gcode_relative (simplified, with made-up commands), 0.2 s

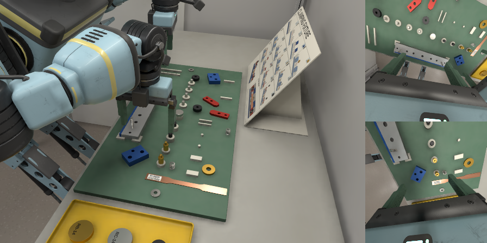R 442 -217 948, 0 0 -100, 100 0 0, 107. L 434 -8 1037, 0 0 -100, 11 -99 0, 99. Base. Camera 633 -755 1385, -15 78 -61, 98 21 3

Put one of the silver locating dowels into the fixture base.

T1 G91 G1 X1.9 Y15.1 Z-4.4 A0.0 B0.0 C0.0 S95.0
T2 G91 G1 X5.5 Y19.5 Z-15.9 A0.0 B0.0 C14.5 S86.0
